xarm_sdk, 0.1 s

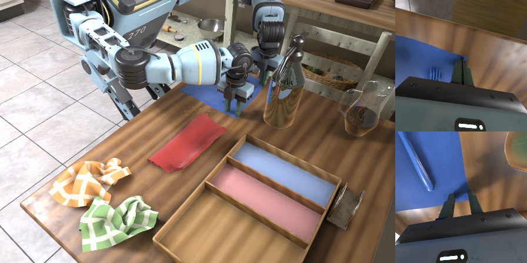R 611 -95 773, 0 -1 -100, 100 0 0, 31. L 612 121 773, 0 1 -100, 100 0 0, 2. Base. Camera 990 -780 1446, -43 56 -71, 79 61 0
right.set_servo_cartesian([611.0, -95.0, 773.2, -179.9, 0.4, 90.2])
right.set_gripper_position(241)
left.set_servo_cartesian([611.6, 120.6, 773.2, 179.7, -0.3, 90.2])
left.set_gripper_position(13)
base.move(0.0, 0.0, 0.0)

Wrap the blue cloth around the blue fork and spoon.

right.set_servo_cartesian([609.6, -94.8, 769.2, -179.9, 0.4, 90.2])
right.set_gripper_position(164)
left.set_servo_cartesian([611.2, 121.3, 769.2, 180.0, -0.5, 90.2])
left.set_gripper_position(0)
